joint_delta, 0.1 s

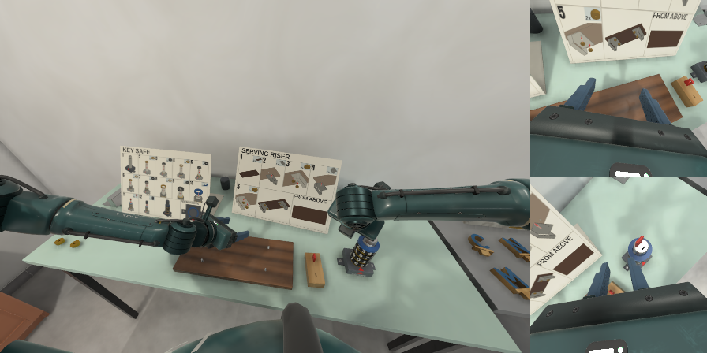R joints 95 36 -111 119 55 -91 -57, 464 -188 990, 47 -34 -82, -58 -81 1, 33. L joints 84 57 -124 122 2 -37 -91, 461 163 915, 67 -37 -64, -48 -88 1, 78. Torso joints 461. Base. Camera 115 13 1403, 79 12 -60, 15 -99 0

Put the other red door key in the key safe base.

R465439519443534459584500 B500500500
